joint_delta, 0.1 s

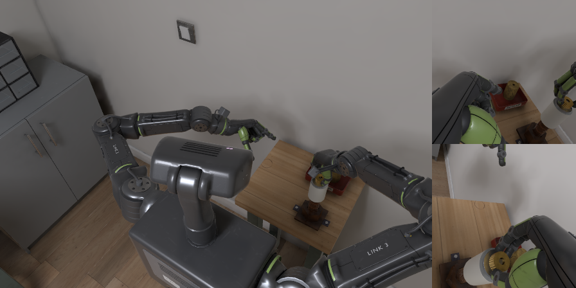R joints 134 38 -139 115 107 -26 14, 461 -110 228, 1 0 -100, 66 75 0, 22, tips 15 28 124, 24 64 125, 7 65 125, -10 42 56, -22 41 51. L joints 75 65 -74 122 82 -34 69, 452 91 263, -10 -78 -61, -99 13 0, 70, tips 15 12 123, 15 -102 125, 6 -44 74, -10 -40 66, -22 -39 60. Torso joints 443. Base. Camera -241 -273 1146, 52 42 -74, 57 -82 -7

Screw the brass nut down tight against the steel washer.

R566429422537349546800485t502519494i498490497m500490496r500500500l500500500 L500500500500498500501501t501499500i500497499m500500500r500500500l500500500 B500500500
